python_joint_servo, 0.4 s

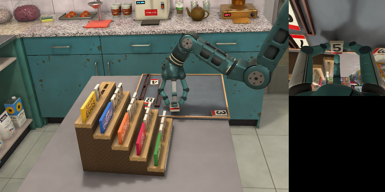R joints 5 13 105 8 -85 -166, 486 20 47, -9 28 -96, -97 18 15, 36, tips 0 -28 152, 24 14 152, -20 12 150. Torso joints 733. Base. Camera 179 1066 644, 34 -82 -46, -93 -35 -6
arm.servo_j([0.086, 0.233, 1.837, 0.144, -1.487, -2.901])
arm.gripper.move(0.036)
arm.move_thumb(0.000, -0.028, 0.152)
arm.move_index(0.024, 0.014, 0.152)
arm.move_middle(-0.020, 0.012, 0.150)
torso.move(0.733)
base.move(0.000, 0.000, 0.000)

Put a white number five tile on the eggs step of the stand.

arm.servo_j([-0.048, 0.123, 2.046, -0.218, -1.625, -2.303])
arm.gripper.move(0.021)
arm.move_thumb(0.000, -0.024, 0.150)
arm.move_index(0.020, 0.011, 0.150)
